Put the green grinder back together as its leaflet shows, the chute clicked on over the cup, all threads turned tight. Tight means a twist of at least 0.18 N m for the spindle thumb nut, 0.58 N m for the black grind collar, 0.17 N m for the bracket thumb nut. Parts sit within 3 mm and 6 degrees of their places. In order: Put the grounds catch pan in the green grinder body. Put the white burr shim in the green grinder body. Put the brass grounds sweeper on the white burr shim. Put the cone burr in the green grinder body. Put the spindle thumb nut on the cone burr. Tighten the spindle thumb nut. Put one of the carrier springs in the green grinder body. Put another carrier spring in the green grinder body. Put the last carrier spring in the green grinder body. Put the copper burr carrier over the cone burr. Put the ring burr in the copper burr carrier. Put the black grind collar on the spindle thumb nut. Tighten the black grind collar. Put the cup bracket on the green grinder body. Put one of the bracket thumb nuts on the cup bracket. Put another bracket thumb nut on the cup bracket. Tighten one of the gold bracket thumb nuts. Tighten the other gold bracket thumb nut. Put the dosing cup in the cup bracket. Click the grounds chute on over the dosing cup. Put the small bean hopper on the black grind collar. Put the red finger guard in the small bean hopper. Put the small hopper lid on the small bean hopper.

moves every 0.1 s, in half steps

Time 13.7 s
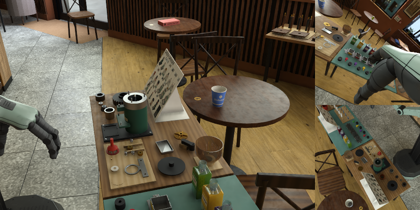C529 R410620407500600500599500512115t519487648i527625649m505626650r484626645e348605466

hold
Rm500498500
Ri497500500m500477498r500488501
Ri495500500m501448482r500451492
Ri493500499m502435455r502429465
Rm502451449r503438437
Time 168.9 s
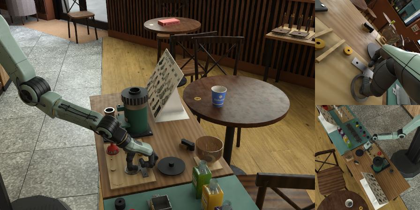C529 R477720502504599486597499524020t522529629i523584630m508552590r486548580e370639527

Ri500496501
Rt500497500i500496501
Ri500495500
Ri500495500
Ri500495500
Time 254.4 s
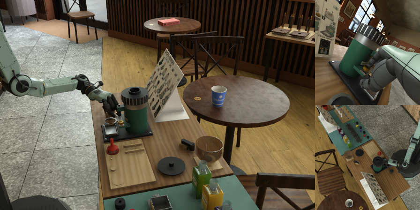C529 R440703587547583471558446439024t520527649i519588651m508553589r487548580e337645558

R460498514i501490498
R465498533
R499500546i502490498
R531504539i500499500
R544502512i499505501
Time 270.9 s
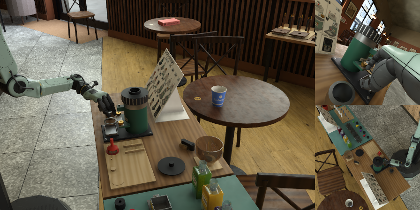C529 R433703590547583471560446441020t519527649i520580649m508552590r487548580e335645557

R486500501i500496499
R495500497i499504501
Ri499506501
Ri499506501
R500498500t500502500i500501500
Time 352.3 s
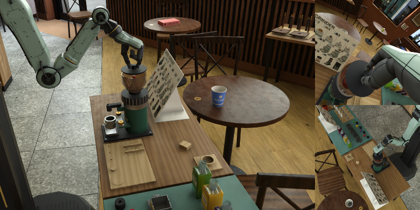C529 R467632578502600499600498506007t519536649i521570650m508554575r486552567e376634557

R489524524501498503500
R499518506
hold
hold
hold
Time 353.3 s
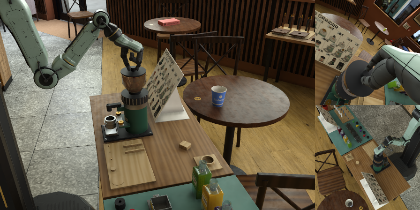C529 R467636580501600501600499507007t520536649i521571650m508554575r486552567e373634557

R501514498
R500512500
hold
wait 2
Rt501505499i501494499
Rt501500500i500499500
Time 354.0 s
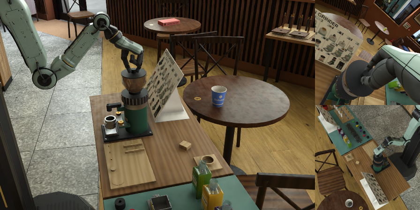C529 R467638580501600501600499507008t520535649i521572651m508554575r486552567e372635556

Rt500499500i500501500
hold
Rt500499500i500501500
Ri500501500
Rt500495500i499505500m500500501r500500501
Rt500492500i498512499m500500502r500498505
Rt500490500i498514499m500499508r500496508
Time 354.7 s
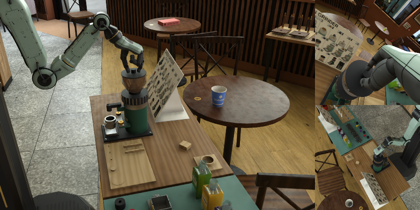C529 R467638580501600501600499507020t520528649i520580650m508554577r487551570e372635556

Rt500490500i499513500m500499506r500497508
Rt500490500i500511500m500498509r500499507
Rt500489500i500510500m499500507r500500505
Rt500489500i500510500m499500506
Ri500507500
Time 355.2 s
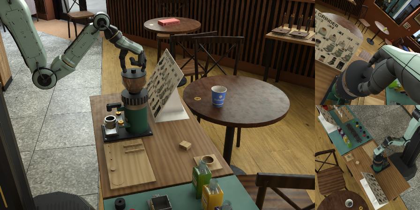C529 R467638580501600501600499507043t520512649i519598650m508552589r487549579e372635556

Rt500497500r500500501
Rm500500501
Rt500501500
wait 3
R500490500
R500472500
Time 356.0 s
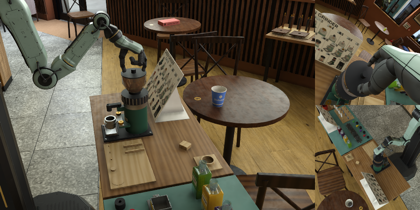C529 R467636580501600501600499507046t520511649i520600650m508552590r487549580e372635557

R500454500
R500440500
R500444500
R500460500
R500478500
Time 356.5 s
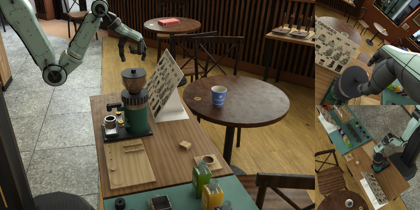C529 R467623580501600501600499507046t520511649i520600650m508552590r487549580e382632559

hold
R500498500
hold
hold
hold
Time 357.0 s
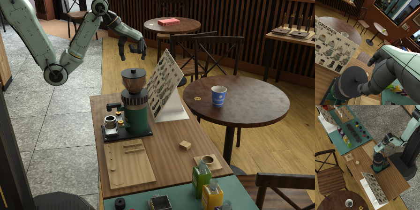C529 R467623580501600501600499507046t520511649i520600650m508552590r487549580e383632559

hold
hold
hold
hold
hold
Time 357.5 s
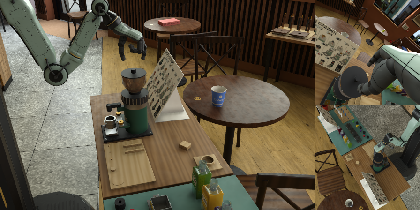C529 R467623580501600501600499507046t520511649i520600650m508552590r487549580e383632559

done
